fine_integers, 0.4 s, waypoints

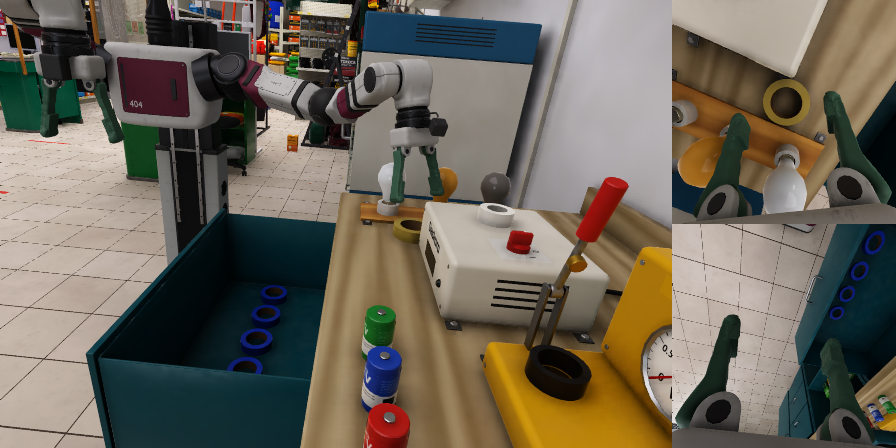R 521 76 446, 0 0 -100, 0 100 0, 100. L 436 662 367, 23 18 -96, 61 -79 0, 92. Camera 1170 533 594, -92 -3 -39, -6 100 7
52112,7552,44561,6,31408,-8,10000,43568,66233,36678,-28560,-9716,-4221,9227

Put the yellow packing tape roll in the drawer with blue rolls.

52093,7562,44575,5,31406,-4,10000,43648,66267,35934,-28551,-9659,-4235,9227
